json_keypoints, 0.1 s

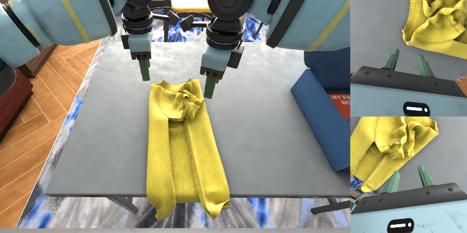R 537 -95 105, -1 -1 -100, 92 -40 0, 51. L 622 85 86, -3 0 -100, -100 -9 3, 49. Base. Head 0 54. Camera 218 0 415, 58 0 -81, 0 -100 0
{"right": {"points": [537.2, -94.2, 224.9, 504.2, -81.2, 105.0, 568.8, -109.5, 104.9]}, "left": {"points": [625.6, 84.4, 205.8, 587.5, 81.7, 86.9, 656.7, 87.7, 84.9]}, "base": [0.0, 0.0, 0.000], "head": [-0.002, 0.950]}

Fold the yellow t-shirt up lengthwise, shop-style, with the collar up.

{"right": {"points": [565.1, -85.2, 218.4, 528.9, -75.9, 99.1, 596.8, -94.9, 97.8]}, "left": {"points": [629.1, 80.6, 197.8, 590.6, 77.9, 79.0, 659.8, 83.9, 76.7]}, "head": [-0.001, 0.948]}
